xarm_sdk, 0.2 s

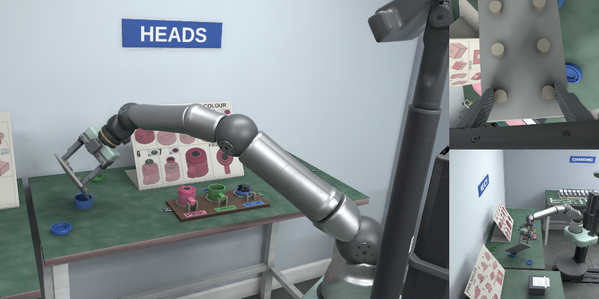R 796 244 162, 49 51 -71, -77 -13 -62, 81. Base. Camera -229 933 644, 56 -76 -32, -79 -61 6
arm.set_servo_cartesian([796.1, 243.8, 162.1, -138.6, 19.2, -64.3])
arm.set_gripper_position(626)
base.move(0.0, 0.0, 0.0)

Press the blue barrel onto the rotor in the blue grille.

arm.set_servo_cartesian([764.5, 243.3, 162.1, -138.8, 19.1, -63.8])
arm.set_gripper_position(523)
base.move(-0.1, 0.1, 0.0)
